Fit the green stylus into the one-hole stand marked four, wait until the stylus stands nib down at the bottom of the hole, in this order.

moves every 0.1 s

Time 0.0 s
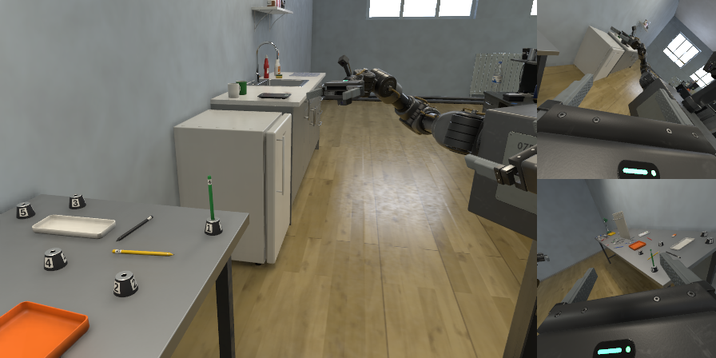C520 R540542532436507423424509564110e635572605 L592541399484507598590459517110e643583313

hold
R496503496501501499500
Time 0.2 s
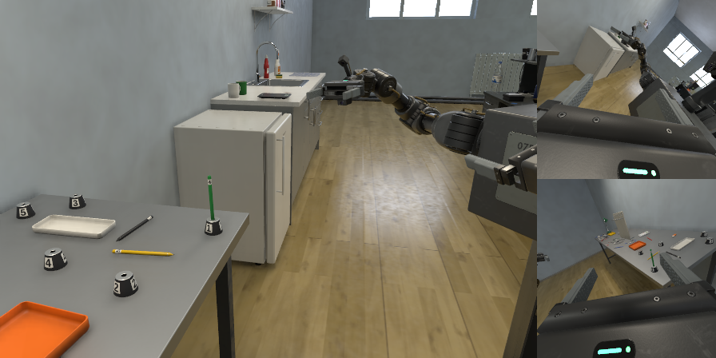C520 R540542532436507423424509564110e635572605 L592541399484507598590459517110e643583313

R489508491502503497500
R479514483504506495500
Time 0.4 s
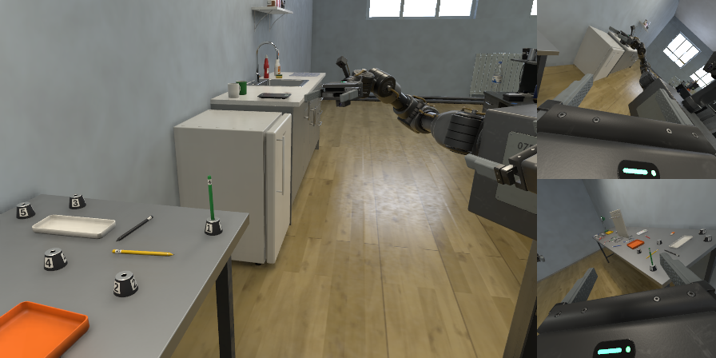C520 R537544530435510425426509566110e633571605 L592541399484507598590459517110e643583313

R470519476505508494493
R465523472506509493500
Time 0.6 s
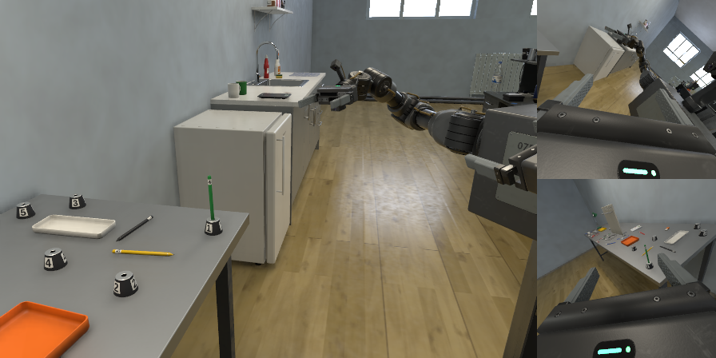C520 R530548525431516429430510571103e627567605 L592541399484507598590459518110e643583313

R463524470507510492491
R463525469507511491500
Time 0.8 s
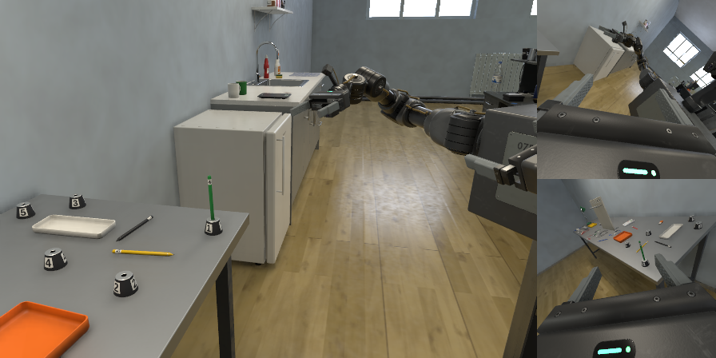C520 R523553519427523435436510576094e617563604 L592541399484507598590459518110e643583313

R463524469507511491489
R463524469507511491500
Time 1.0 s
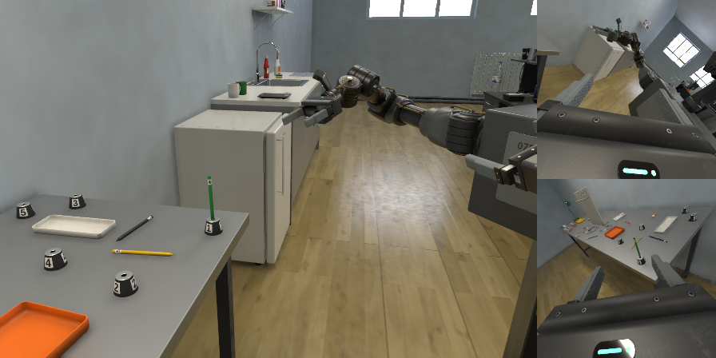C520 R515558512425531442442511581083e604561600 L592541399484507598590459518110e643583313

R463524469507511492489
R463525469507511492500
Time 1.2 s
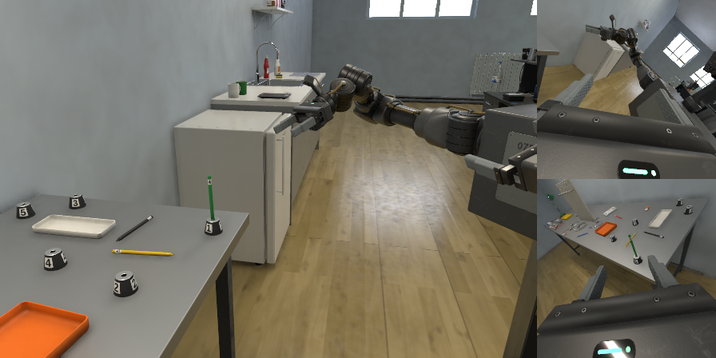C520 R508563506423538449449510585072e590560594 L592541399484507598590459518110e643583313

R463524469507511491490e434496454
R463524469508511491500e439493450
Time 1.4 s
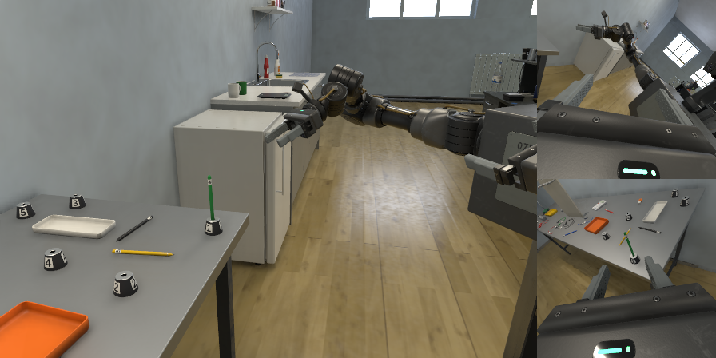C520 R500568500422545457456509589062e576560585 L592541400484507598590459518110e643583313

R464524470508511492494e446492448
R464525470507511492500e454486447
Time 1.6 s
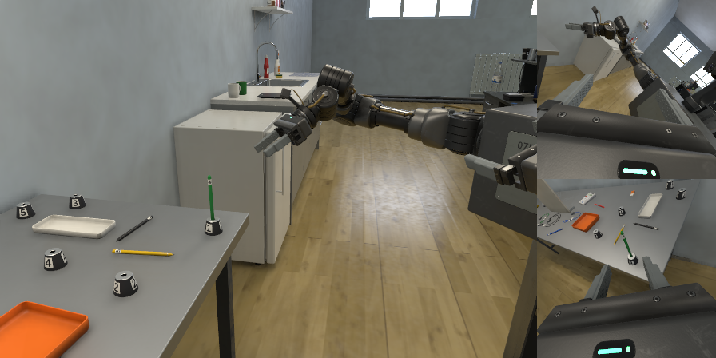C520 R493573493422552465463506592056e565558575 L592541399484507598590459518110e643583313

R464526471507511491500e462479448
R464525473507511492500e469474449
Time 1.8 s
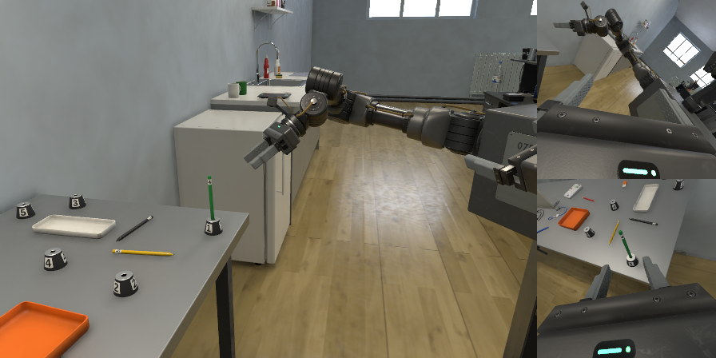C520 R485579487423558473470504595056e557554565 L591541399484507598590459518110e643583313

R465525476507511492500e474474449
R469522483506509493500e481481457
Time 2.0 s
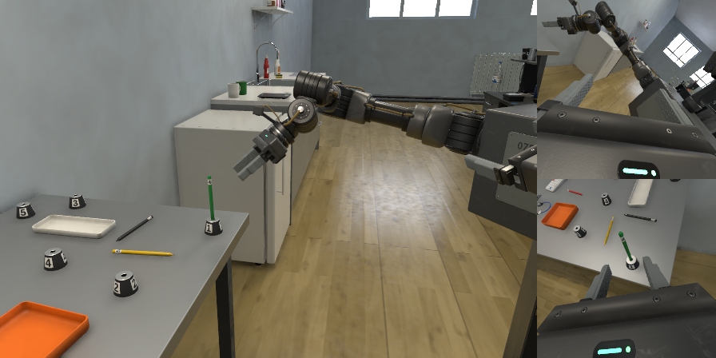C520 R478584483425563481477501597056e551549555 L592541399484507598590459518110e643583313

R475518489505507495500e486489465
R485512496503505497500
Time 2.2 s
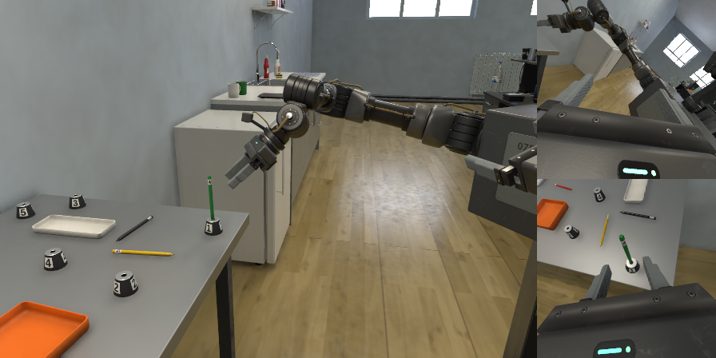C520 R474587481426566486481499598056e548547547 L591541399484507598590459517110e643583313

R494505499
hold
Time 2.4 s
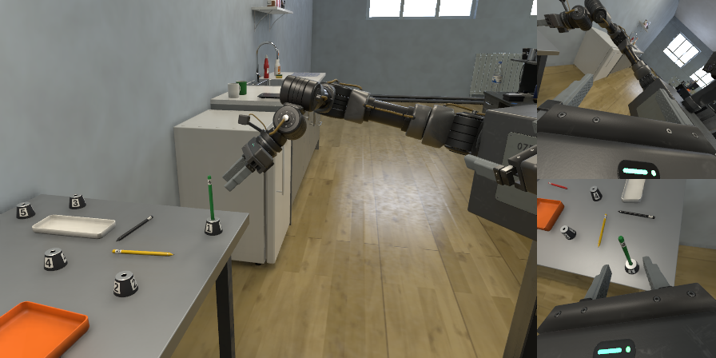C520 R473588481427567488482498598056e547547545 L591541399484507598590459517110e643583313

hold
hold
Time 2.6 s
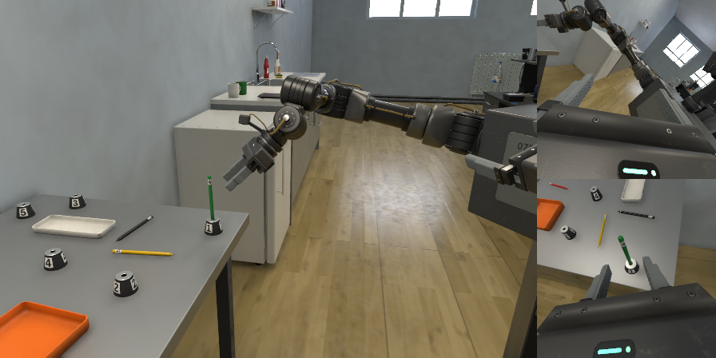C520 R473588481427567488482499598056e547547545 L592541399484507598590459517110e643583313

R492506499
R485512498
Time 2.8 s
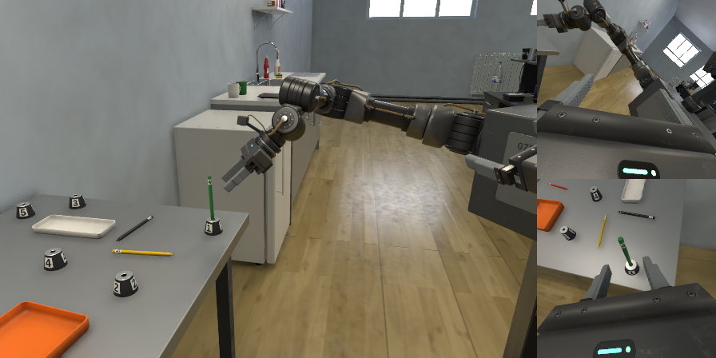C520 R472589481427567488482499598056e547547544 L592541399484507598590459517110e643583313

R480518497
R479519497500500500475
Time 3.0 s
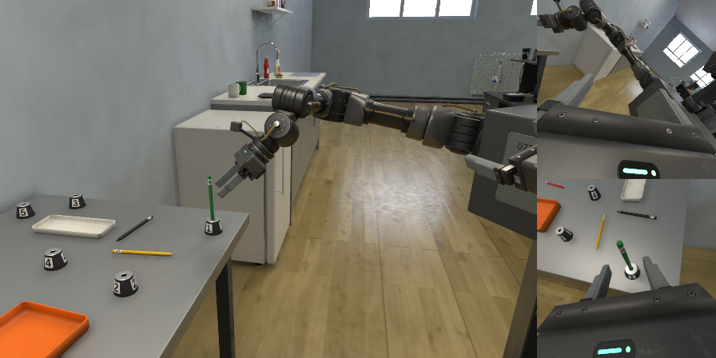C520 R467593480427567488482498598056e546549543 L592541399484507598590459518110e643583313

R479519497
R481518497500500500474
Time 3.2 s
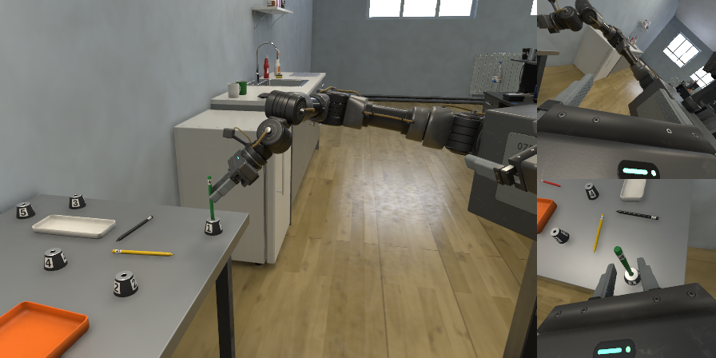C520 R462597479427567488482499598031e545551541 L592541399484507598590459518110e643583313

R483515497
R487512498
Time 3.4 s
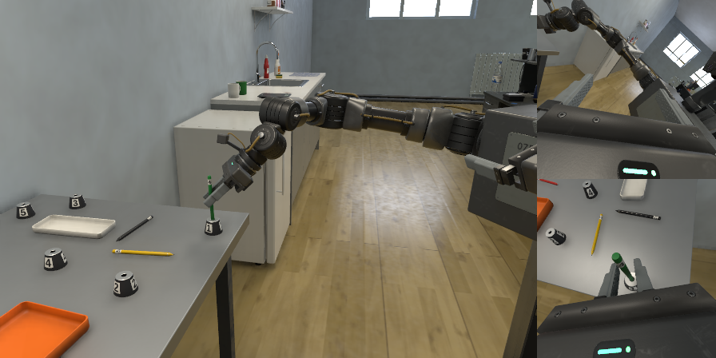C520 R459600479427567488482498598026e544553539 L592541399484507598590459518110e643583313

R492507499
hold
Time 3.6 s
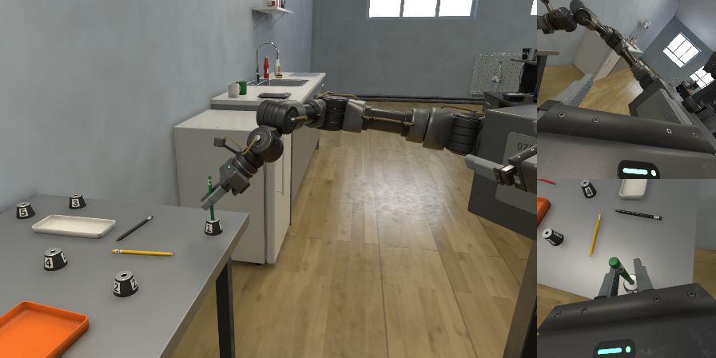C520 R458602479427567488482498598026e544554538 L591541399484507598590459517110e643583313

hold
R501499500500500501474
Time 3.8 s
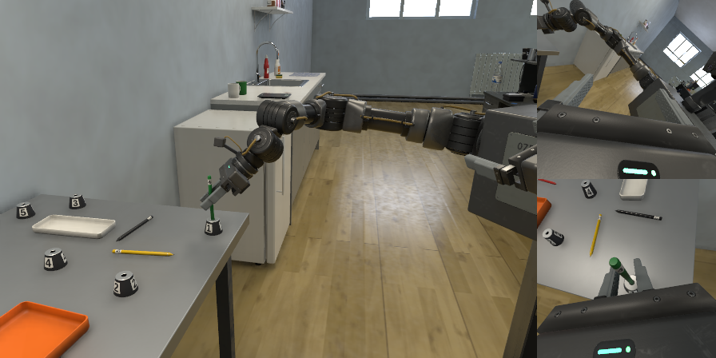C520 R458602479427567488482498598026e544554538 L592541399484507598590459517110e643583313

hold
hold
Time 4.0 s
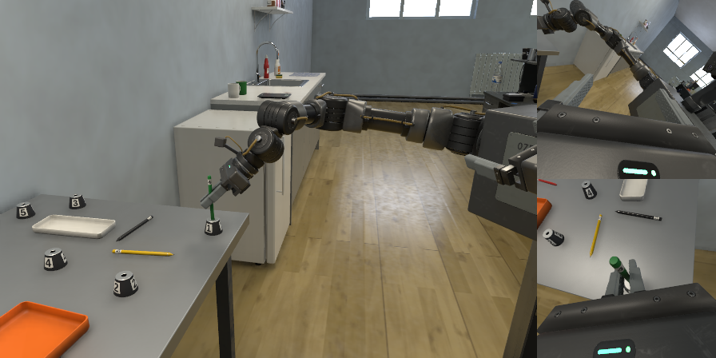C520 R458601479427567488482498598009e544554538 L592541399484507598590459517110e643583313

hold
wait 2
R500494500
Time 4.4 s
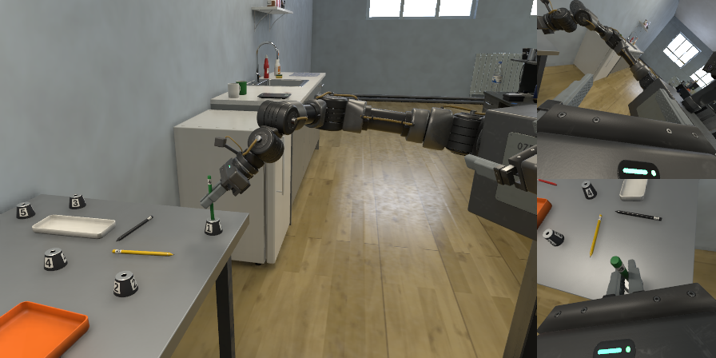C520 R458601479426567488482498598009e544554538 L592541399484507598590459517110e643583313

R500487500
R500481499
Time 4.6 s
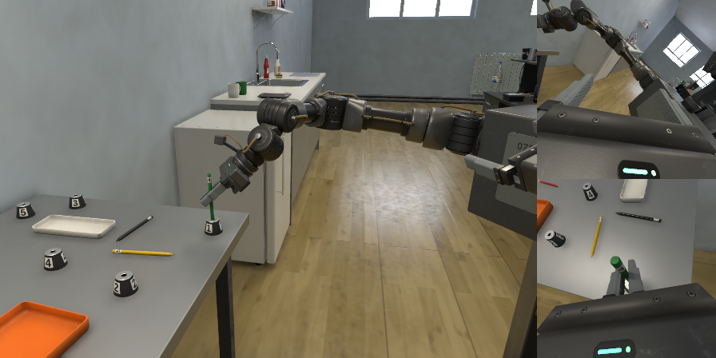C520 R458599479427567488482498598009e544553538 L591541399484507598590459517110e643583313

R500479499
R499475500
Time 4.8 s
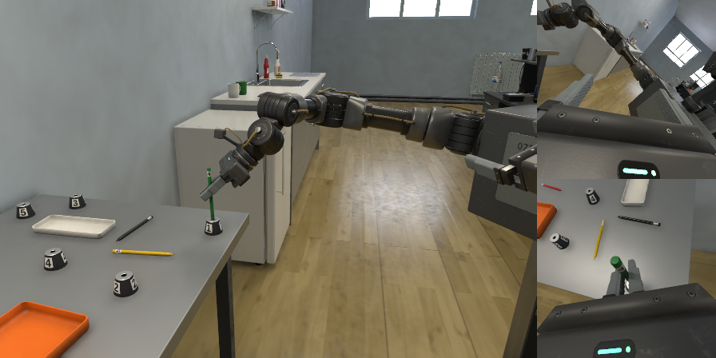C520 R458595478426567488482498598009e544551537 L592541399484507598590459517110e643583313

R499473500
R499474500
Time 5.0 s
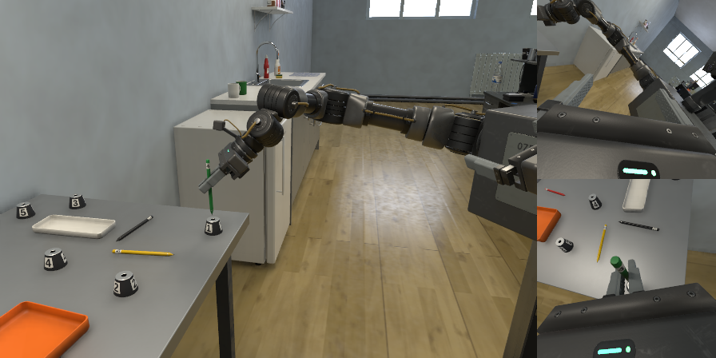C520 R457591478427567488482498598009e544548536 L592541399484507598590459517110e643583313

R500479500
R500487500
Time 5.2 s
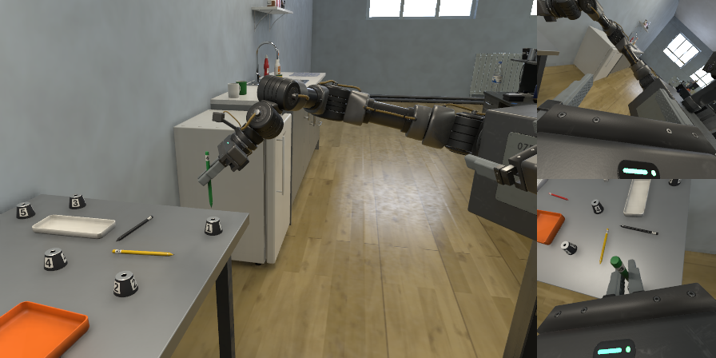C520 R457585478426567488482498598009e544546536 L592541399484507598590459517110e643583313

hold
hold
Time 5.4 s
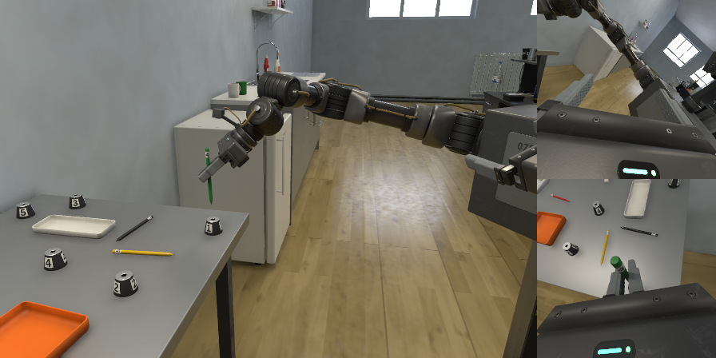C520 R458584478427567488482498598009e544545535 L592541399484507598590459517110e643583313

hold
B503500500
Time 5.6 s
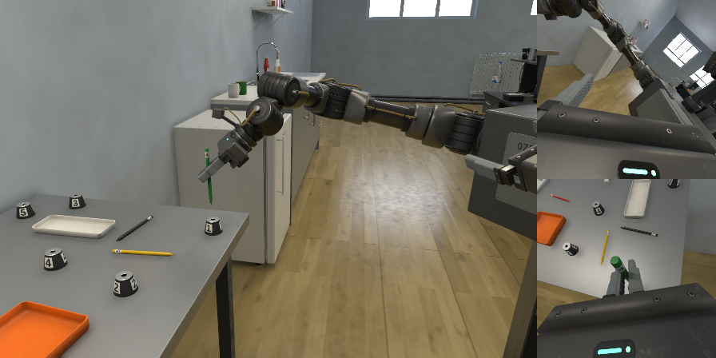C520 R457584478427567488482498598009e544545535 L592541399484507598590459517110e643583313

B511500500
B522500500
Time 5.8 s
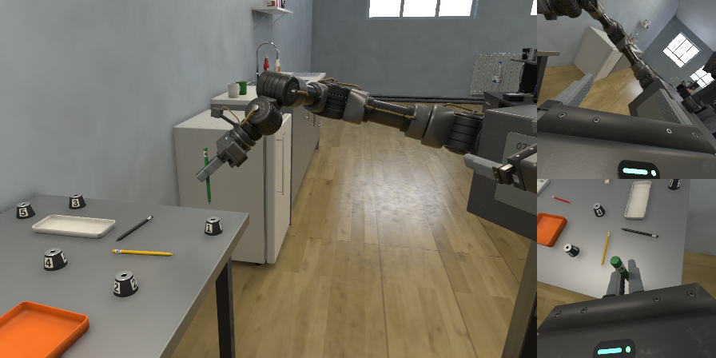C520 R456583477426566488482498598009e543546534 L590540399484507598590460518110e642583312

B534500500
B545500500
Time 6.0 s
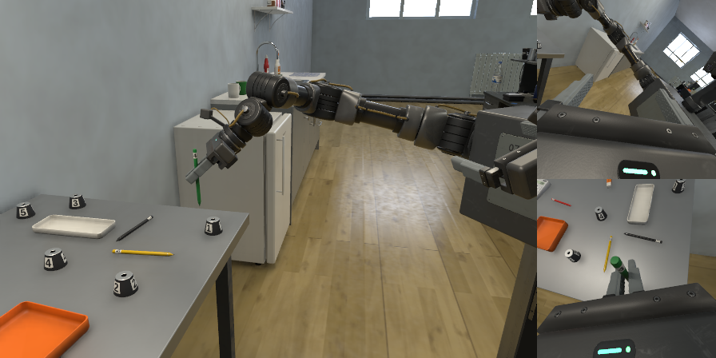C520 R448584474426567488482498598009e537546532 L583540395484507598590459518110e636583310

B555500500
B562500500
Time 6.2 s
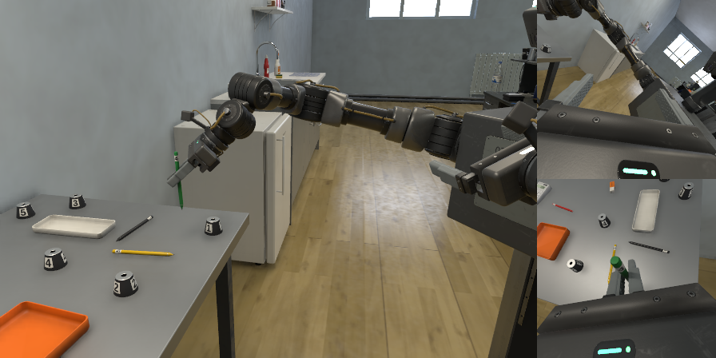C520 R438584469426567488482498598009e527546527 L572540390484507598590459518110e626583305

B566500500
B568500500
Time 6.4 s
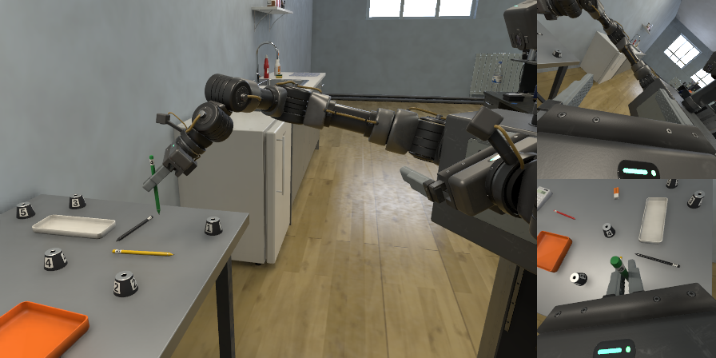C520 R425584462427567488482498598009e515546521 L559541384484507598590459518110e614583299

B568500500
B565500500
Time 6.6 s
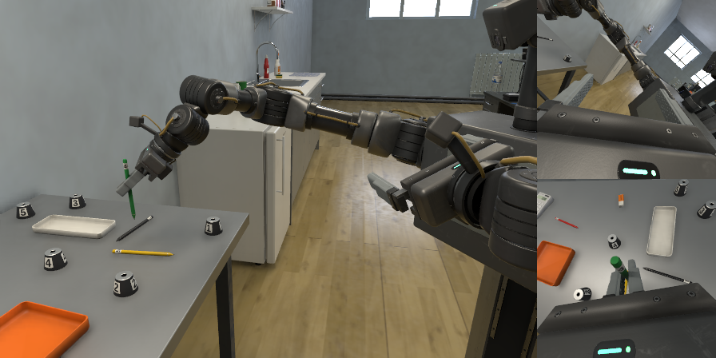C520 R412584456427567488482498598009e502545515 L546541377484507598590459517110e601583293

B562500500
B555500500
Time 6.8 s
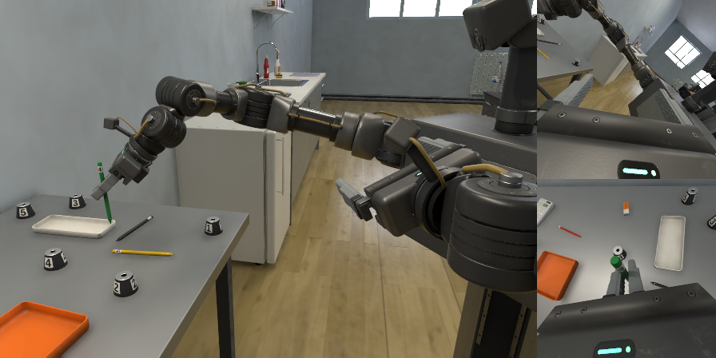C520 R400584451427567488482498598009e490545509 L534541372484507598590459517110e589583287

B546500500
B535500500
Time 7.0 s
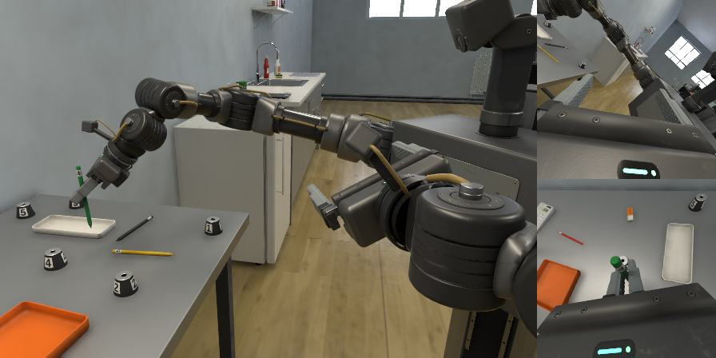C520 R392585447427567488482498598009e481545505 L526541368484507598590459517110e580583283

B524500500
B511500500
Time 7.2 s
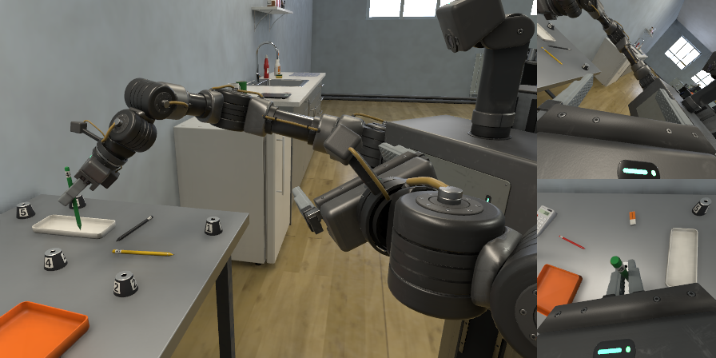C520 R388584445427567488482498598009e476545502 L522541366484507598590459517110e575583280

hold
hold
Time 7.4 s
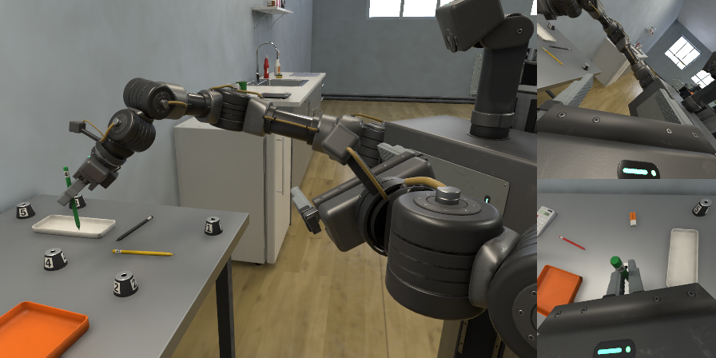C520 R388584445427567488482498598009e476546502 L522541366484507598590459517110e574583280

hold
hold
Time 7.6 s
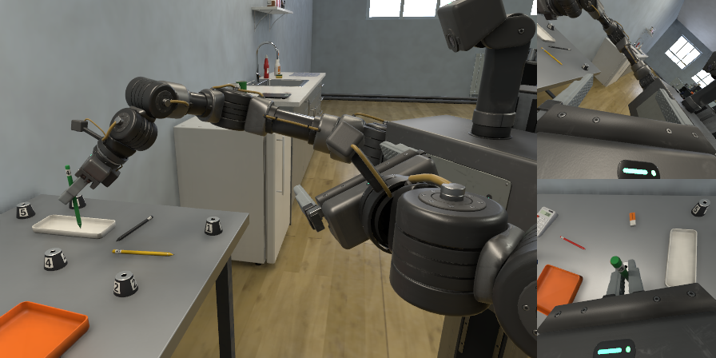C520 R389584445426567488482498598009e476545502 L523541366484507598590459517110e575583280

hold
hold
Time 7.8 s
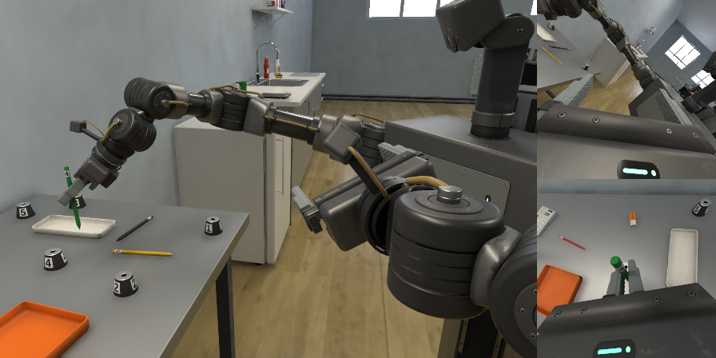C520 R388584445427567488482498598009e476546502 L523541366484507598590459517110e575583280

hold
R498492499
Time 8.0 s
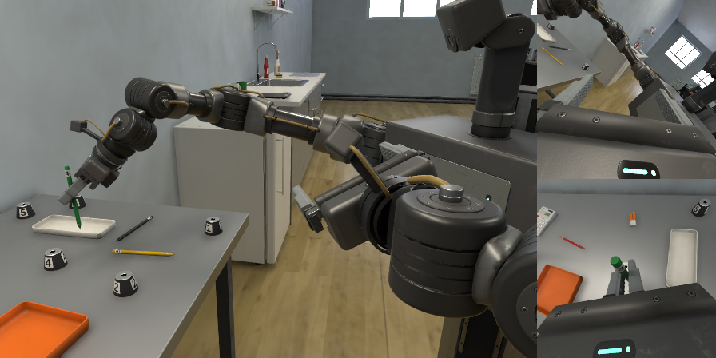C520 R389584445427567488482498598009e476546502 L523541366484507598590459517110e575583280

R492487496
R481490491500499501500
